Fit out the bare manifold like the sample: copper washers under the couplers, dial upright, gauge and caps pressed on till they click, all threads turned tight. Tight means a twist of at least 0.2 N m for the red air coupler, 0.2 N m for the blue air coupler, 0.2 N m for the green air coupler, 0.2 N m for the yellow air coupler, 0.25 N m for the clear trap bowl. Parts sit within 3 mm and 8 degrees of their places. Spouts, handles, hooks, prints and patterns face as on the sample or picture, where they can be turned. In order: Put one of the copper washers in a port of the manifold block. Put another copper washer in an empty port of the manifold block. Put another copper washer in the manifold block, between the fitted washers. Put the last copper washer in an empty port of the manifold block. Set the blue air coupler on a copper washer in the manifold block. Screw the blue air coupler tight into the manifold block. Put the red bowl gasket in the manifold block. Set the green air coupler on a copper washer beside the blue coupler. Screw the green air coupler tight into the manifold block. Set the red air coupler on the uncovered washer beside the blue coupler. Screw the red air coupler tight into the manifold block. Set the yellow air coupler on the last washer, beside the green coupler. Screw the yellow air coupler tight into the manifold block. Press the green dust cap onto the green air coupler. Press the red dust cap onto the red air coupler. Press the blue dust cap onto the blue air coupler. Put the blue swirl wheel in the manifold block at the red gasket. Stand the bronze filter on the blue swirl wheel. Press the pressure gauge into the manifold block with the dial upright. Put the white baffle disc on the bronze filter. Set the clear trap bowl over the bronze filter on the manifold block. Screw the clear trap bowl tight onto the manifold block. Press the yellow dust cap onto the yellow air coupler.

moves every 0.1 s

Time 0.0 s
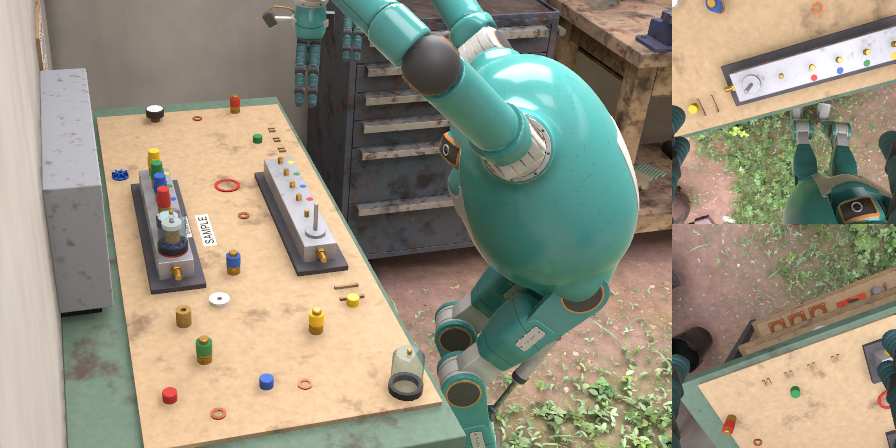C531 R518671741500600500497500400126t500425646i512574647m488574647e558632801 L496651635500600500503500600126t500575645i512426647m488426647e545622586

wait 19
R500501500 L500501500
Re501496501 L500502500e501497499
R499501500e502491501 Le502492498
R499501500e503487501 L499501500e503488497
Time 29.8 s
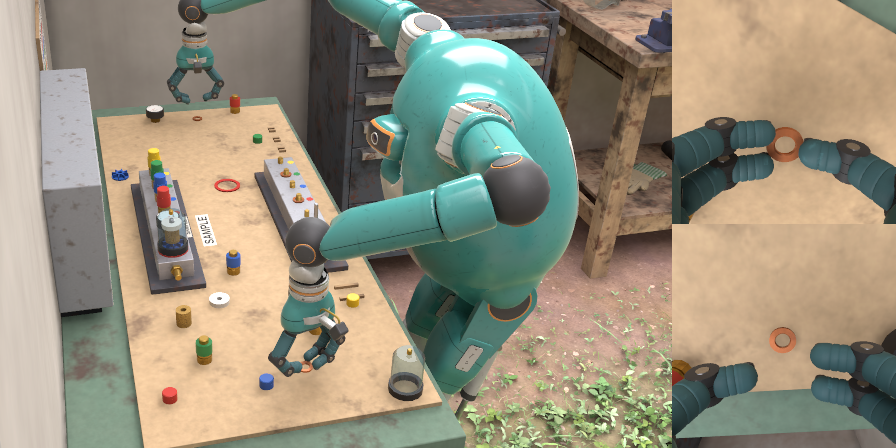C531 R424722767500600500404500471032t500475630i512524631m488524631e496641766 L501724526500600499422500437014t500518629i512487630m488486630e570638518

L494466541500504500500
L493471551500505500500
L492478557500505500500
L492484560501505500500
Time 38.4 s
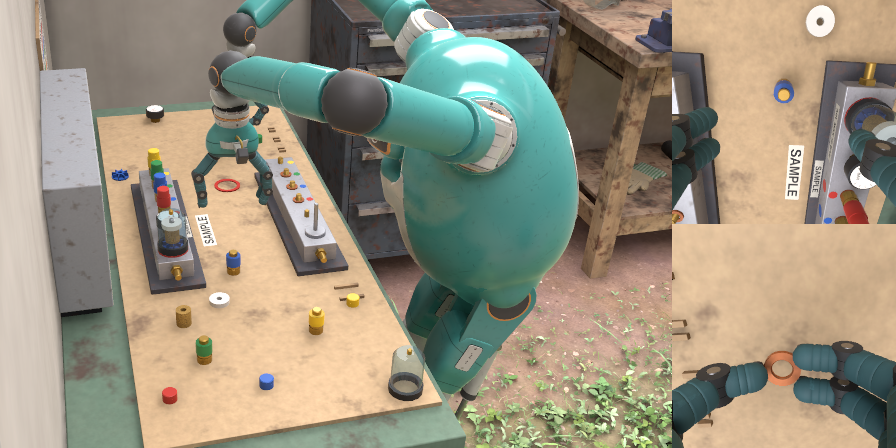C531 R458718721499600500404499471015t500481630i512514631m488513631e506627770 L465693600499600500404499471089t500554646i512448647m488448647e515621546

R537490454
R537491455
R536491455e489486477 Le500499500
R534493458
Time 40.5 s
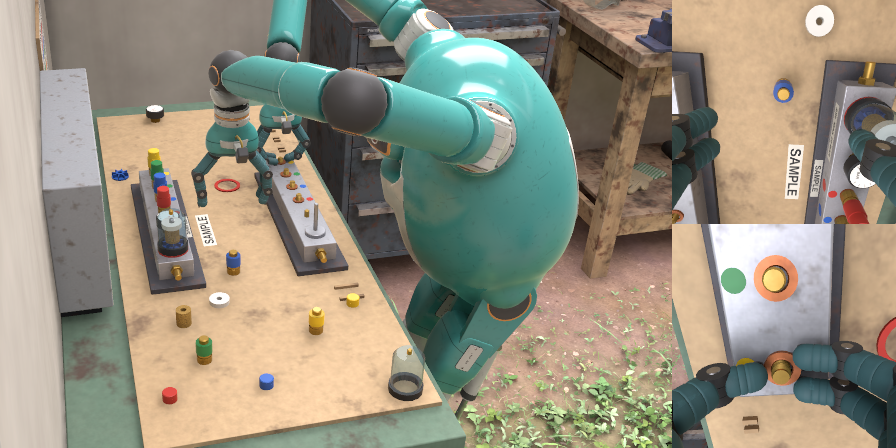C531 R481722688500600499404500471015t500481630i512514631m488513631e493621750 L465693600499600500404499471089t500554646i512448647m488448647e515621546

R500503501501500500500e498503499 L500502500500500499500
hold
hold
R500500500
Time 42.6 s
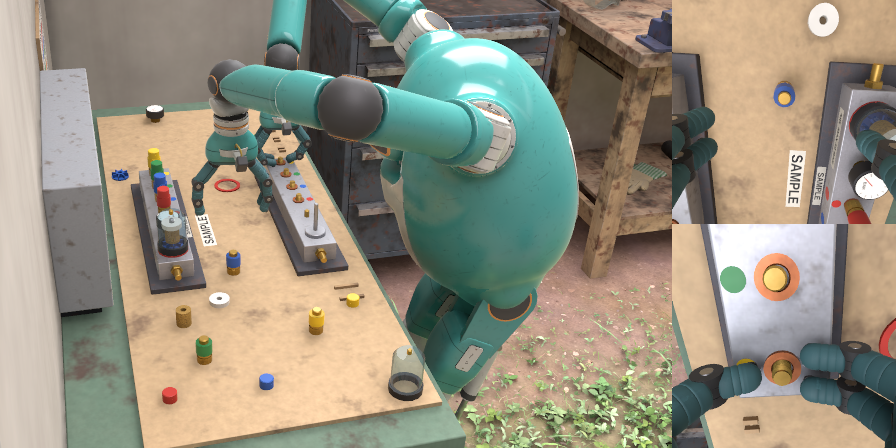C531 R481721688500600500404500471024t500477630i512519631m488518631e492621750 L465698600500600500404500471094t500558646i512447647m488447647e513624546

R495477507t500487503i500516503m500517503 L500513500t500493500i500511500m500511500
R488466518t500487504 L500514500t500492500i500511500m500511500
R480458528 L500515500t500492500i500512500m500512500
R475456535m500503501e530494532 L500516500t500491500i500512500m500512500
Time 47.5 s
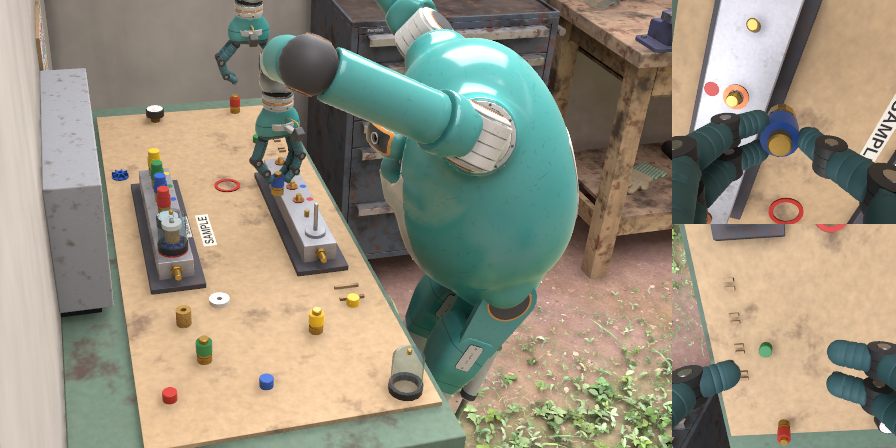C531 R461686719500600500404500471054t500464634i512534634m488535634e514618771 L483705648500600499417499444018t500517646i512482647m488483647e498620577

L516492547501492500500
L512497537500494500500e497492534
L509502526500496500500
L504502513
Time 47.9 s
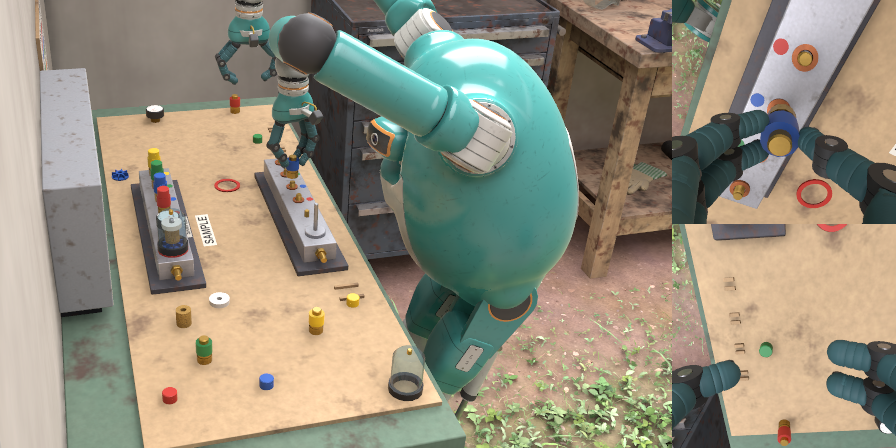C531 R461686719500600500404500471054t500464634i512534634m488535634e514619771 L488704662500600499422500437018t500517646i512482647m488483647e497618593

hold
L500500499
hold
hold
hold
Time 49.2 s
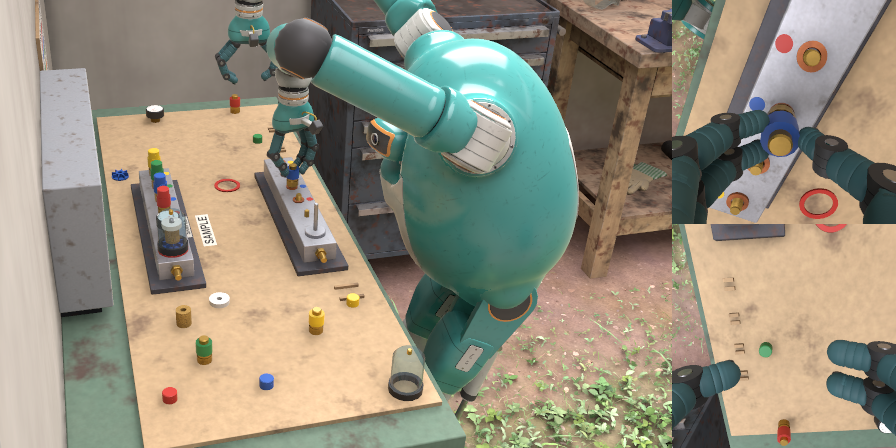C531 R461686719500600500404500471054t500464634i512534634m488535634e514619771 L488710662500600500422500437018t500517646i512482647m488483647e495620594

hold
hold
L500500500500524500500t500485494i500512496m500512496
L500500501500549500500m500512495
L500500501500559500500t500484493
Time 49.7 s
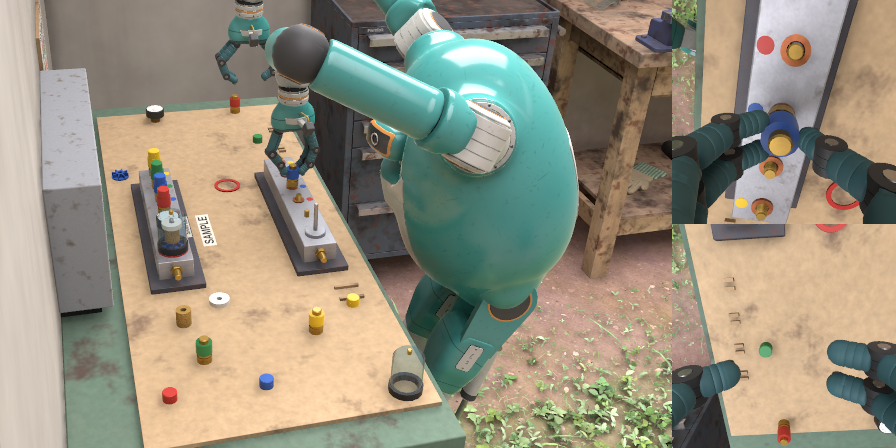C531 R461686719500600500404500471054t500464634i512534634m488535634e514619771 L488710662500600500405500468018t500517646i512482647m488483647e494623593

L500500501500559500500
L500500500500559500500e496512496
L501500500500559500500
L501500500500560500500
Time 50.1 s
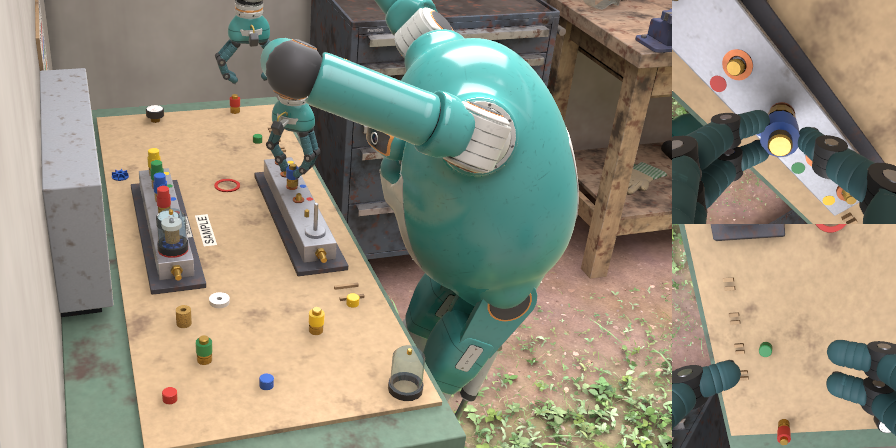C531 R461686719499600500404499471054t500464634i512534634m488535634e515618771 L488710663500600500415500553017t500517646i512482647m488483646e492629591

L501500500500559500500
L501500500499559500500
L500500499499559500500e498508498
L500500499500559499500
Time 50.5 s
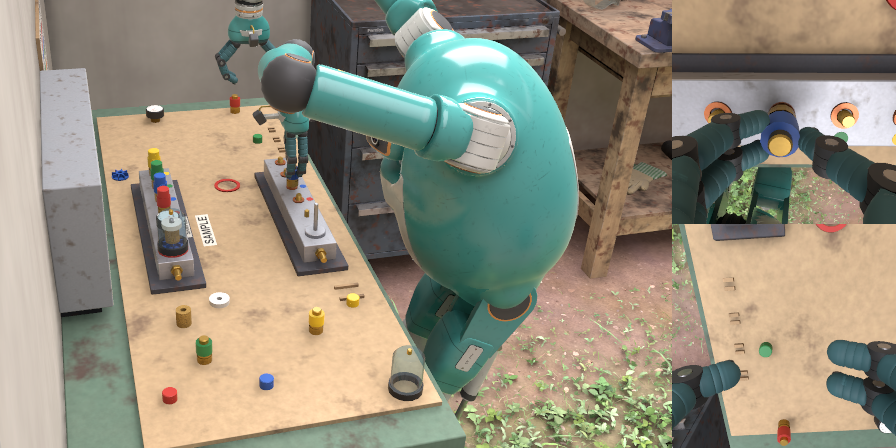C531 R461686719500600500404500471054t500464634i512534634m488535634e515618771 L489710663500600500487500599017t500517646i512482647m488483646e490634590

L500500499500559500500
L500500499500560500500
L500500499500560500500e498507497
L499500499500559500500
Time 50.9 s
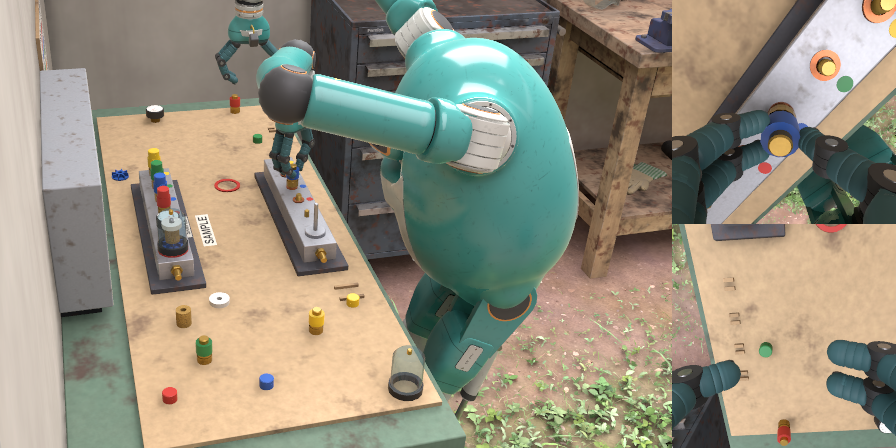C531 R461686719500600500404500471054t500464634i512534634m488535634e514618771 L489710663500600500569500573017t500517646i512482646m488483646e489638589

L499500499500559500500
L499500499500560500500
L499500499500559500500e499506498
L498500499500559500500
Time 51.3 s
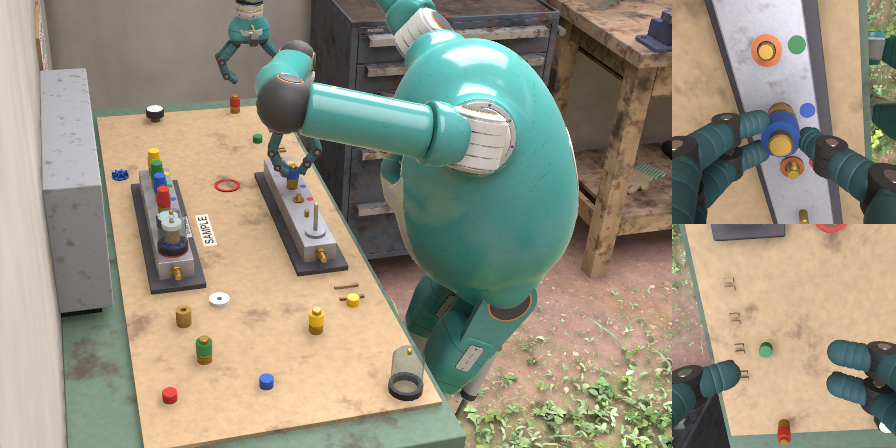C531 R461686719500600500404500471054t500464634i512534634m488535634e514619771 L489710662500600500600500493017t500517646i512482646m488483646e488642588

L498500499500560500500
L498500499500560500500
L498500500500555500500e500504500
L499500500500535500500
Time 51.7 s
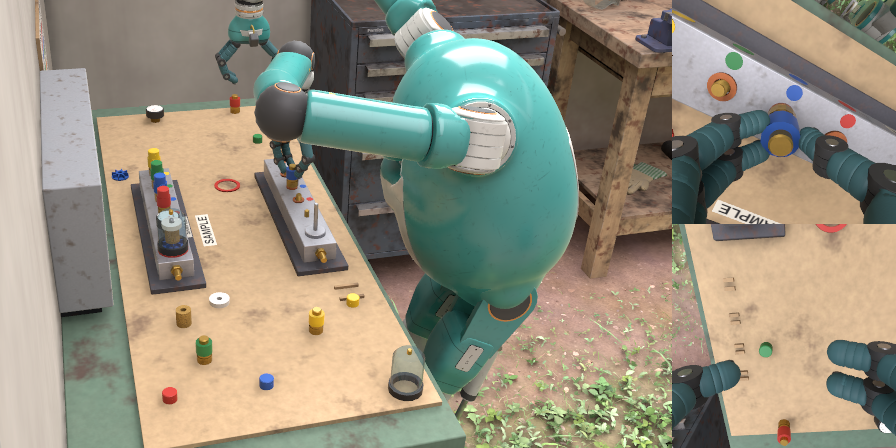C531 R461686719500600500404500471054t500464634i512534634m488535634e514619771 L489710662500600500560500420017t500517646i512482646m488483646e488645587

hold
hold
hold
L499499500t500488495i500509497m500509497
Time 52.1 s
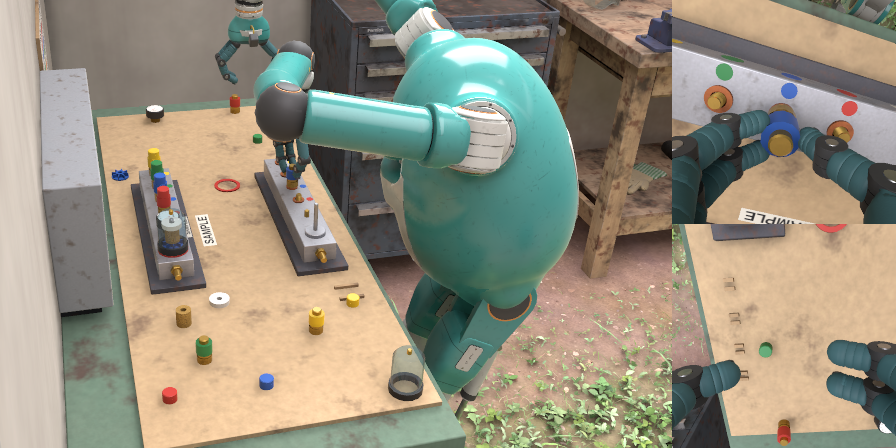C531 R461686719500600500404500471054t500464634i512534634m488535634e514618771 L489710662500600500550500414017t500517646i512482646m488483646e488645587

L499498501500496500500t500496499i500503499m500503499
L499497501500476500500t500501500i500499500m500499500
L500496501500454500500t500502500i500498500m500498500
L500496500500444500500t500502499i500496500m500496500
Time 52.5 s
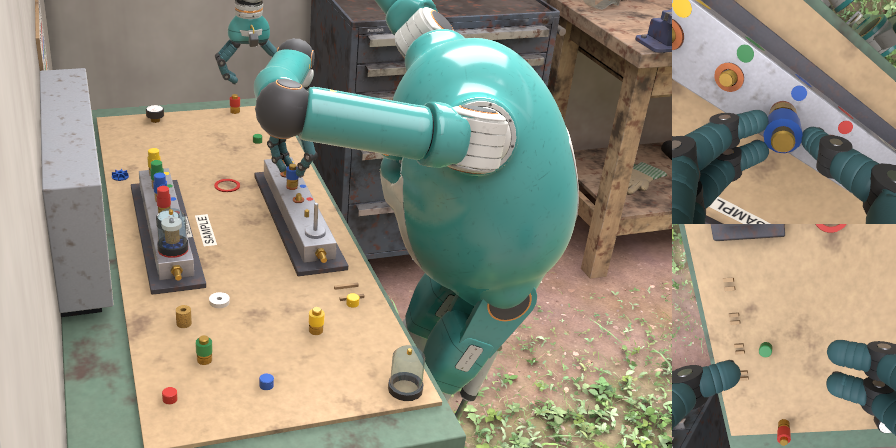C531 R461686719500600500404500471054t500464634i512534634m488535634e514618771 L489709662500600500583500445022t500521646i512481647m488482646e488644587

L501499501500442500500t500503499i500495500m500495500e501490502
L501500501500441500500t500504499i500497500
L500500501500441500500
L500499501500442500500t500501500
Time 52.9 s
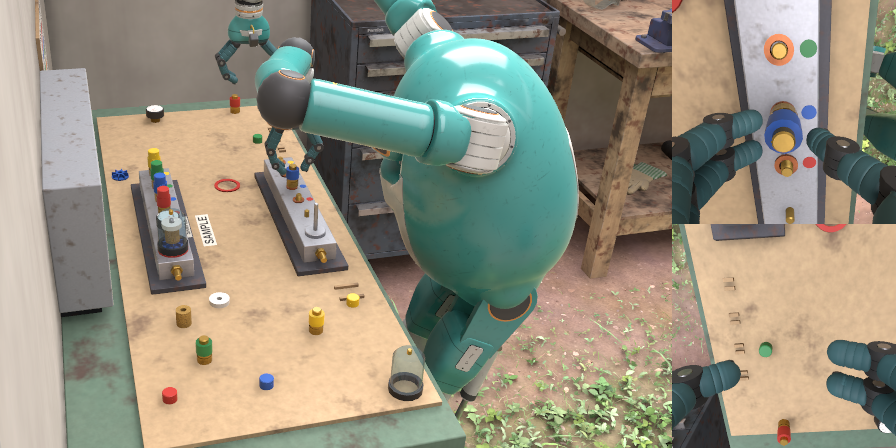C531 R461686719500600500404500471054t500464634i512534634m488535634e514619771 L489708663500600500596500528030t500525645i512477647m488477646e488640588

L500500501500442500500
L500501500500441500500e503489503
L500500500500441500500
L499499500500442500500
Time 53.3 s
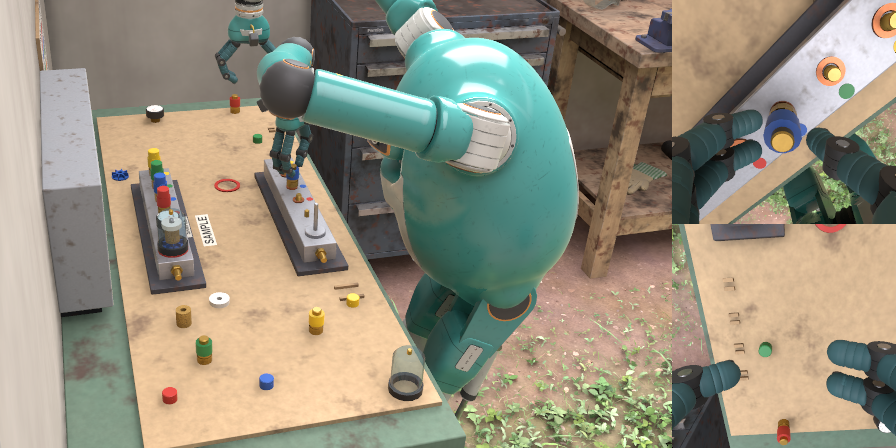C531 R461686719500600500404500471054t500464634i512534634m488535634e515618771 L489708663500600500540500592030t500524645i512477647m488477646e490636589

L499501500500441500500
L499500500500441501500
L500500500500441500500e503488504
L500500500500442500500
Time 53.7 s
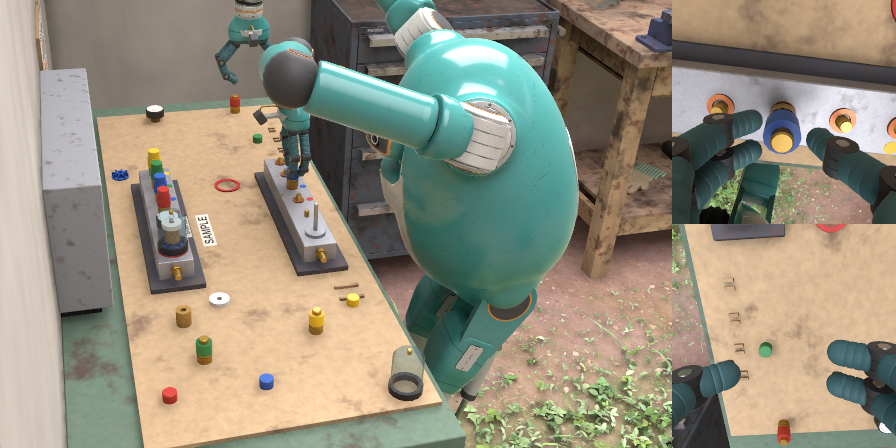C531 R461686719500600500404500471054t500464634i512534634m488535634e514618771 L489709663500600500455500589030t500524645i512477647m488477646e491632590

L499500500500442500500
L499499500500442500500
L499500500500442500500e505486505
L500500499500442500500
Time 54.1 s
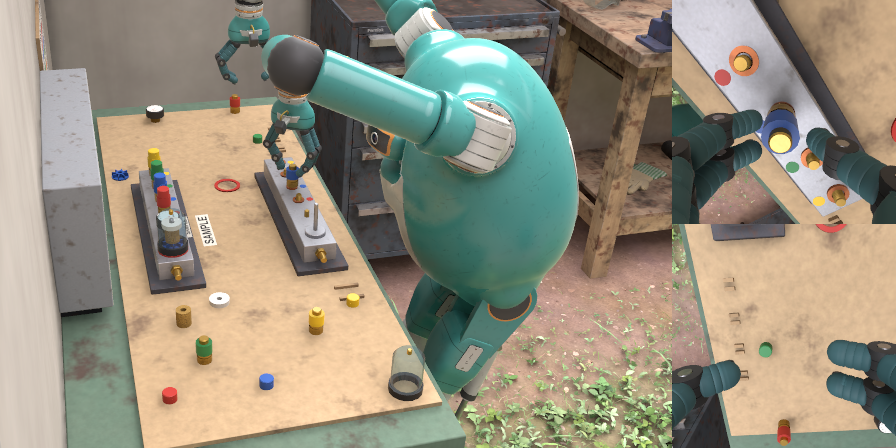C531 R461686719500600500404500471054t500464634i512534634m488535634e514618771 L488709663500600500403500523030t500524645i512477647m488477646e492627592

L500500499500442500500
L500501499500442500500
L500500499500441500500
L501502499500442500500e507484509
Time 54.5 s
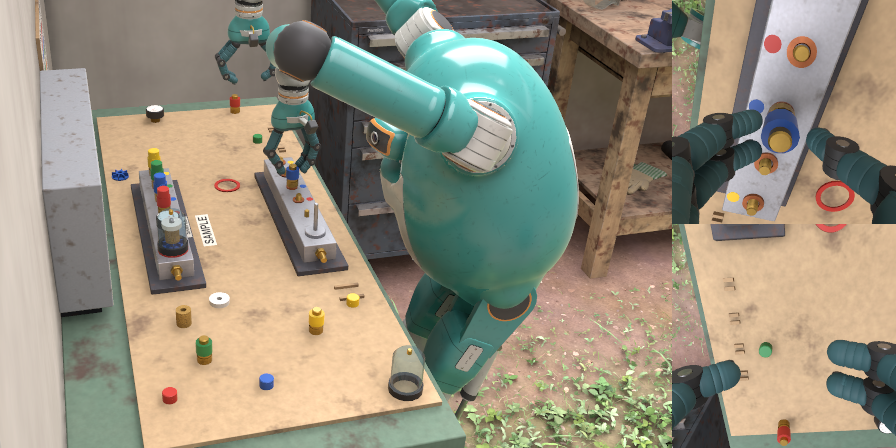C531 R461686719500600500404500471054t500464634i512534634m488535634e514618771 L488709662500600500420500440030t500524645i512477647m488477646e495621593

L501504500500446500500t500496500i500504500m500504500
L501503500500466500500t500495500i500505500
L500500500500487500500i500505500m500504500
Lt500495500i500505500m500504500
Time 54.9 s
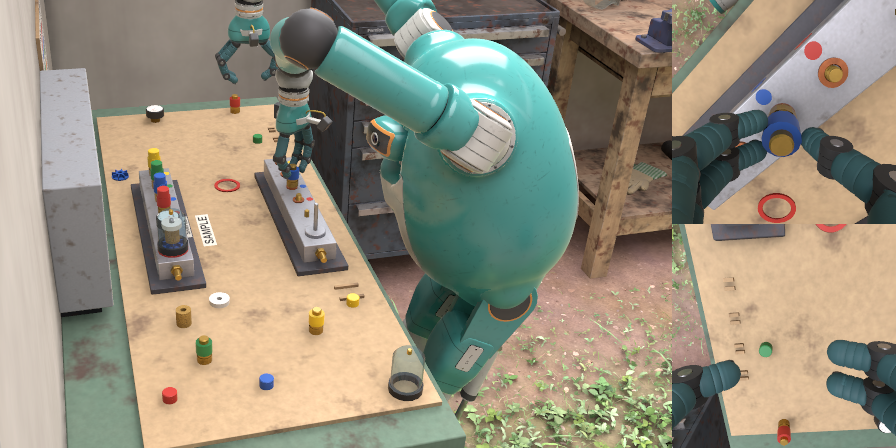C531 R461686719500600500404500471054t500464634i512534634m488535634e514619771 L488710662500600500451500413022t500520645i512481647m488481646e497617596

Lt500501500i500501500m500504500
Lt500501500m500501500
Lt500494498i500505498m500503499
Lt500487496i500510497m500507497
L500501499500504500500t500486495i500511496m500509497
L500500500500524500500i500511496m500509497
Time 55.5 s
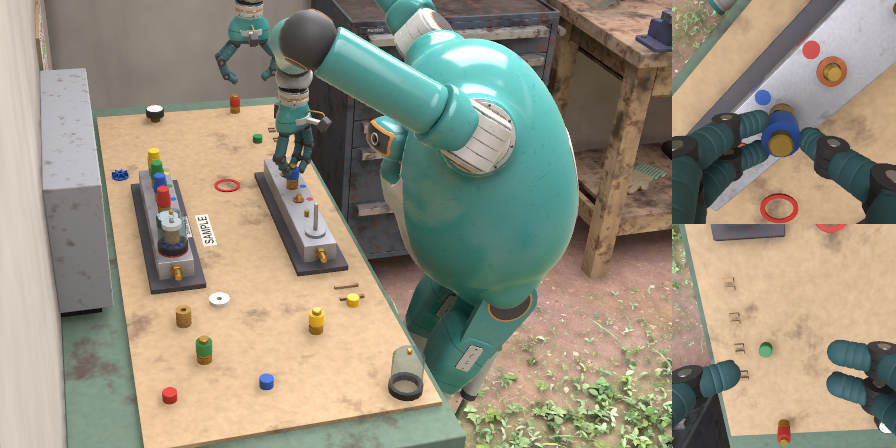C531 R461686719500600500404500471054t500464634i512534634m488535634e514619771 L488710662500600500444500417018t500518645i512482647m488483646e497617596

L500500501500546500500m500510497
L499500501500556500500t500490496i500509497m500508497
L500500500500559500500
L500500500500559500500
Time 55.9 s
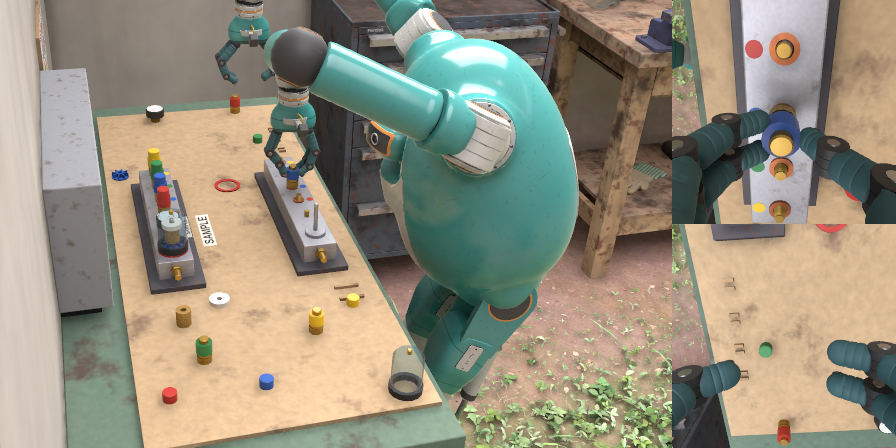C531 R461686719500600500404500471054t500464634i512534634m488535634e514619771 L488710662500600500403500474018t500518645i512483646m488483646e494623593

L500500501500558500500e496511497
L500500501500558500500t500489496i500510497
L500500500500558500500t500490496i500509497
L500500500500559500500m500507498
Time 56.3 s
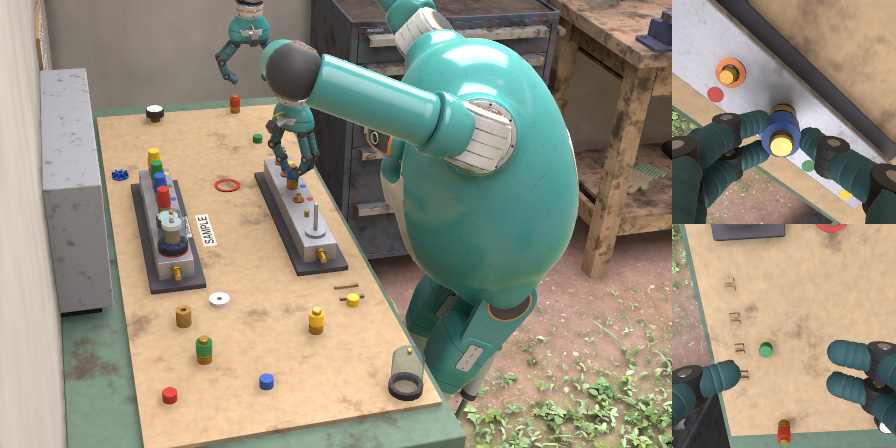C531 R461686719500600500404500471054t500464634i512534634m488535634e514618771 L488710663500600500425500566018t500518645i512483646m488483646e492629591

L500500500500558500500
L500500500500558500500t500488496i500510497m500508497e497509498
L500500500500559500500t500490496i500509497
L500500500500559500500t500489496i500510497
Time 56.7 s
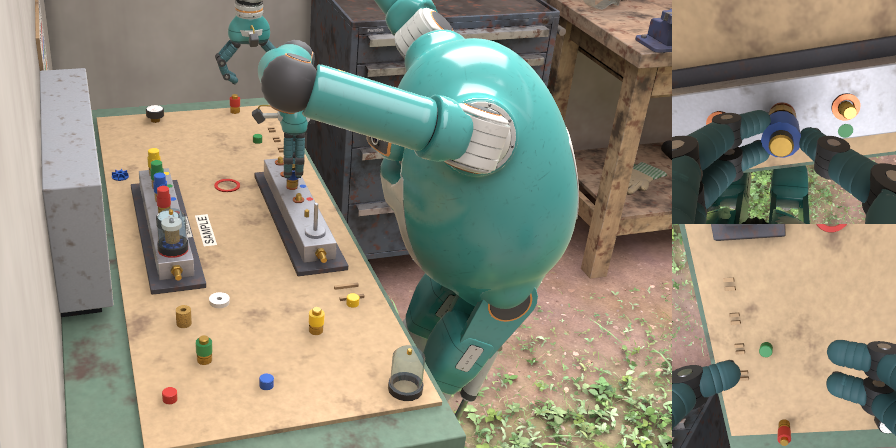C531 R461686719500600500404500471054t500464634i512534634m488535634e514619771 L489710663500600500502500600018t500518645i512483646m488483646e490634590

L500500499500558500500t500488495i500511496m500509497
L500500499500559500500t500489496i500509497m500508498e499506498
L500500499500559500500t500488495i500510496m500509497
L500500499500558500500t500486494i500511496
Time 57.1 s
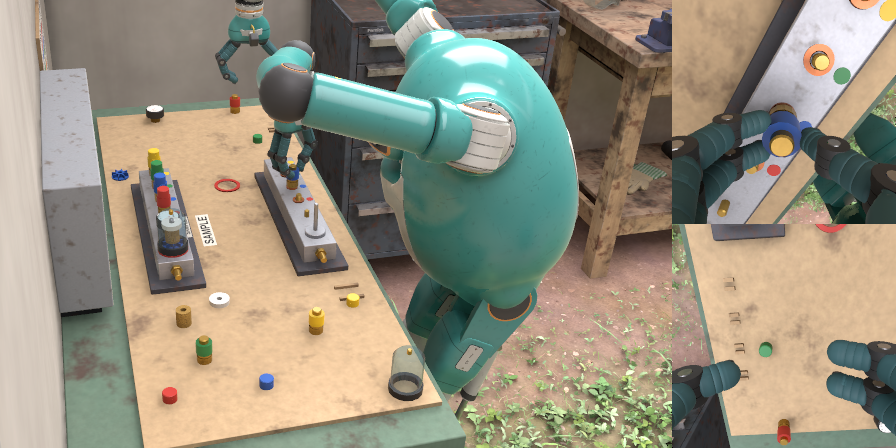C531 R461686719500600500404500471054t500464634i512534634m488535634e515618771 L489710663500600500578500563018t500518645i512483646m488484646e489637589

L500500499500558500500t500485494i500512496m500510496
L499500499500558500500t500490497i500508498m500507498
L499500499500559500500t500488496i500509497
L499500499500559500500t500486495i500510497m500509497e499505499
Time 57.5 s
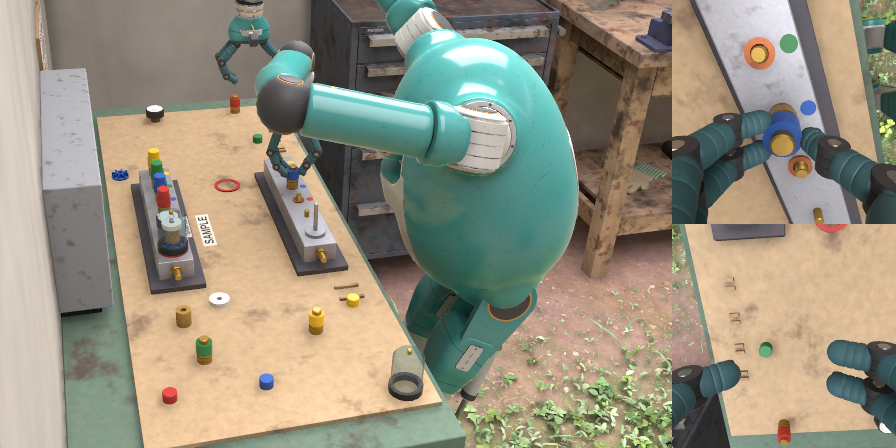C531 R461686719500600500404500471054t500464634i512534634m488535634e514618771 L489710662500600500598500480018t500519645i512483647m488484646e488642588

L499500499500559500500t500484494i500511496
L499500499499558500500m500510496
L499500499499554500500t500485494i500512496
L499500500500534500500
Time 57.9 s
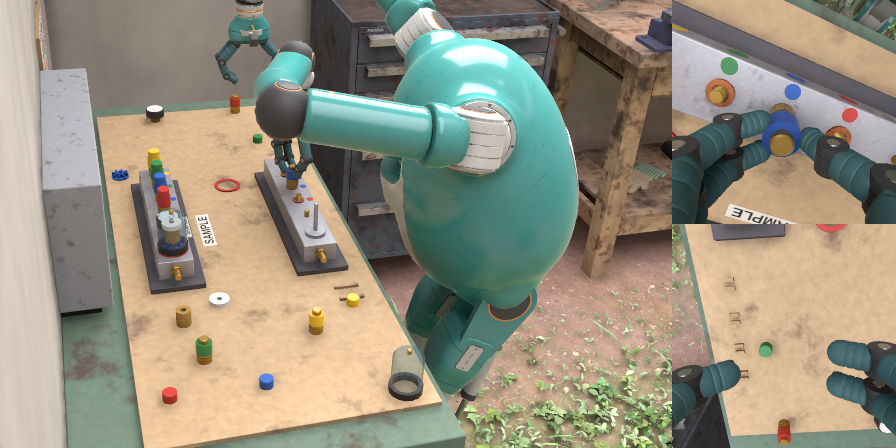C531 R461686719500600500404500471054t500464634i512534634m488535634e514619771 L489710662500600500554500416017t500518645i512483647m488484646e488645588

hold
L499500500500502500500
hold
hold
Lt500489496i500509497m500507498
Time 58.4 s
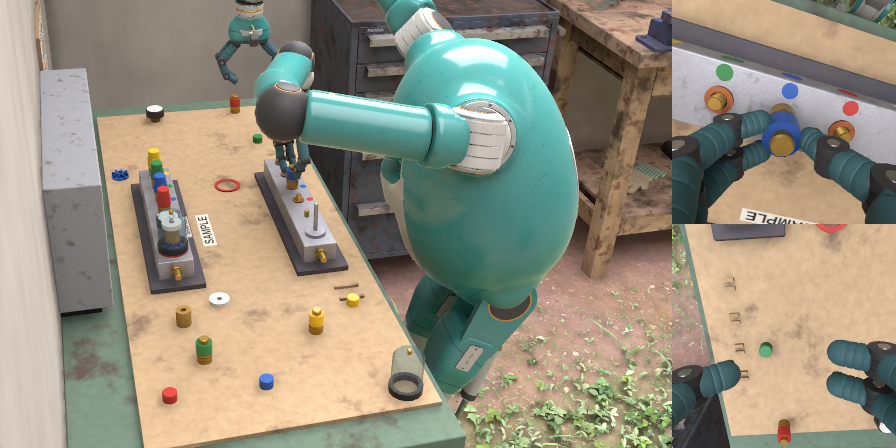C531 R461686719500600500404500471054t500464634i512534634m488535634e514619771 L489710662500600500550500413017t500518645i512483647m488484646e488645587

L500499500500496500500t500496499i500503499m500503499
L500497500500475500500t500501500i500499500m500499500
L500496500500453500500t500502500i500498500m500498500e502489501
L500496500500444500500t500503500i500497500m500497500e502487501
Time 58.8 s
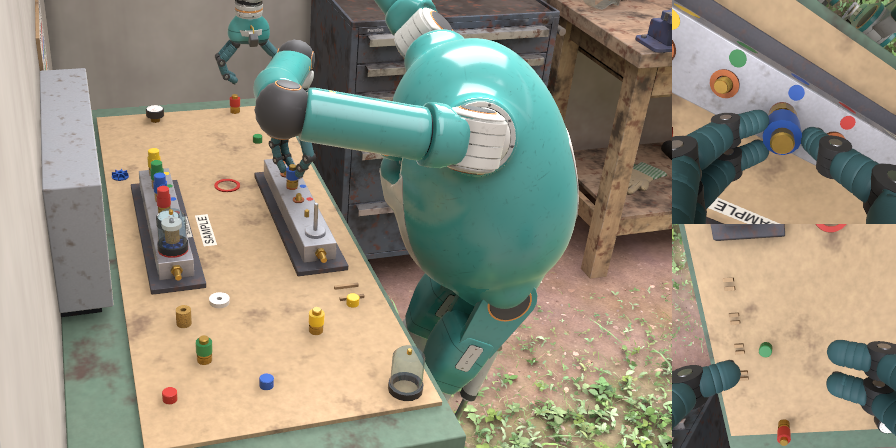C531 R461686719500600500404500471054t500464634i512534634m488535634e514619771 L489709662500600500577500436022t500521646i512481647m488482646e488643588

L501498501500442500500t500503500i500496500m500496500
L501501501500441500500
L500500501500442501500
L500500501500442500500m500498500
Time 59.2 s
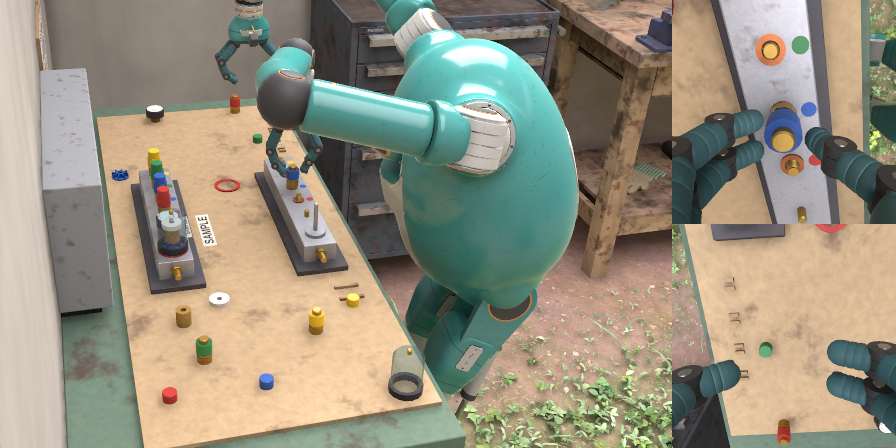C531 R461686719500600500404500471054t500464634i512534634m488535634e514619771 L489709663500600500598500517028t500523646i512478647m488479646e489640588

L500500501500441500500e502490502
L500500500500441500500
L499500501500442501500
L499500500500441501500
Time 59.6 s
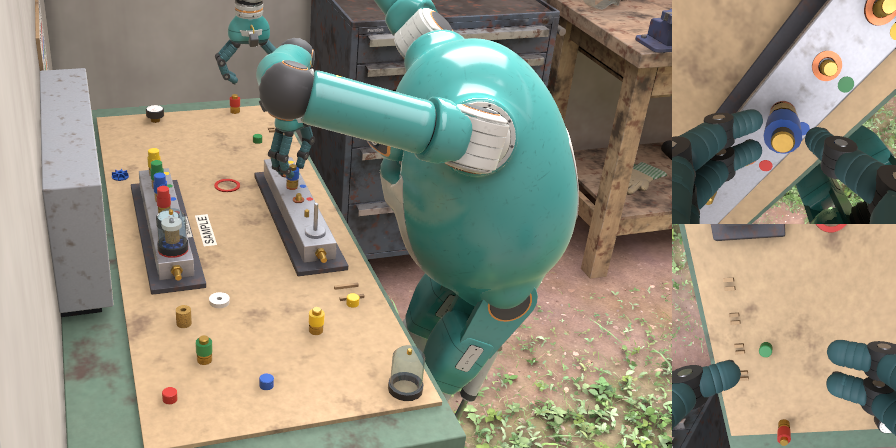C531 R461686719500600500404500471054t500464634i512534634m488535634e514619771 L489709663500600500550500587029t500523646i512477647m488477647e489636589

L500500501500442500500e503488503
L500500500500442500500
L499499500500442501500
L499500499500442501500
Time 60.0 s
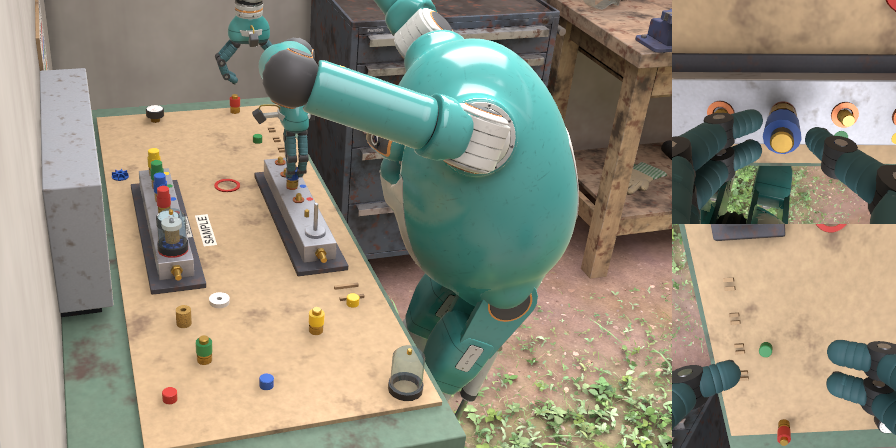C531 R461686719500600500404500471054t500464634i512534634m488535634e514619771 L488709663500600500466500594029t500523646i512477647m488477647e491631591

L499500500501442500500
L500500500500441500500e505486504
L500500499500442500500
L500500500500442500500
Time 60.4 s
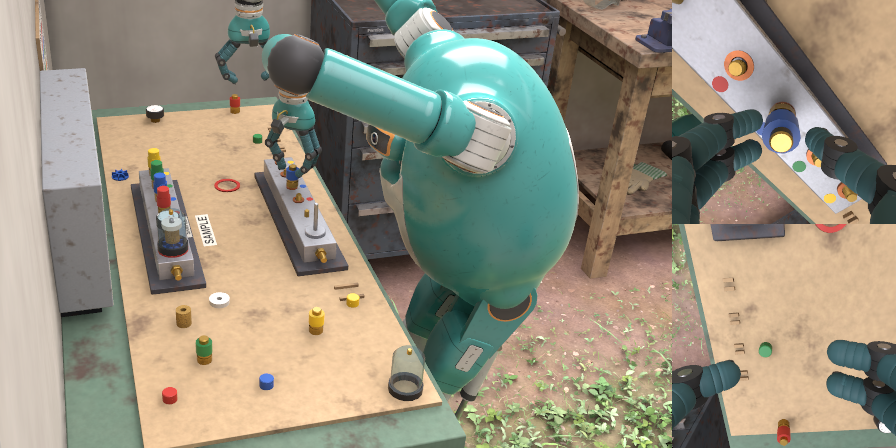C531 R461686719500600500404500471054t500464634i512534634m488535634e515618771 L488709663500600500410500544029t500523646i512477647m488477647e493626592

L500501499500442500500
L500500499500441500500
L500500499500441500500e507484507
L500502499500441500500
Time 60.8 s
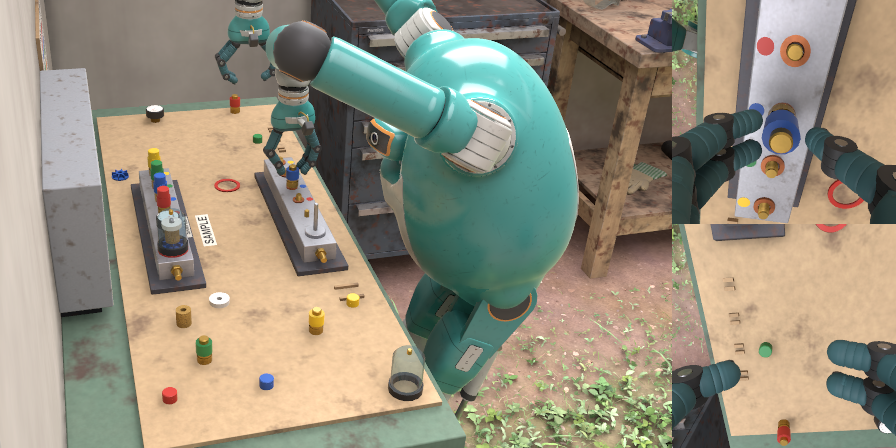C531 R461686719500600500404500471054t500464634i512534634m488535634e514619771 L488709662500600500414500450029t500523646i512477647m488477647e495620594

L500504500500446500500t500495500i500505500m500504500
L500503500500467500500t500494500i500506500m500505500
L500501500500488500500t500494500i500506500m500505500
Li500501499m500505500
